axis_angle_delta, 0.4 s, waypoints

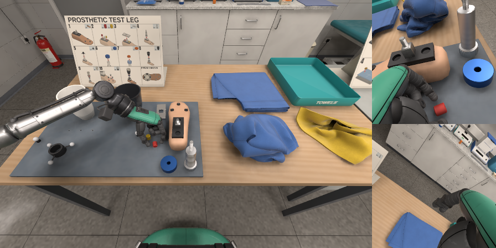R 601 -108 1296, 0 0 -100, 100 0 0, 96, tips 15 -9 124, 23 103 125, 6 103 126, -10 40 66, -22 39 60. L 431 109 825, -33 -9 -94, -26 97 -1, 18, tips 15 -24 124, 15 -70 126, 6 -44 74, -10 -40 66, -22 -39 59. Base. Head 0 42. Camera 147 0 1268, 64 0 -77, 0 -100 0

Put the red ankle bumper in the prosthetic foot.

right position: 0.1 0.0 0.0; gripper: 9.6; thumb: 0.0 0.0 0.0; index: 0.0 0.0 0.0; middle: 0.0 0.0 0.0; ring: 0.0 0.0 0.0; little: 0.0 0.0 0.0
left position: 0.0 0.0 -0.1; rotation: -0.77 -0.25 0.58 0.1; gripper: 0.0; thumb: 0.0 -0.5 0.0; index: 0.0 0.5 0.0; middle: 0.0 0.0 -0.1; ring: 0.0 0.0 0.0; little: 0.0 0.0 -0.1
base: 0.0 0.0 0.0
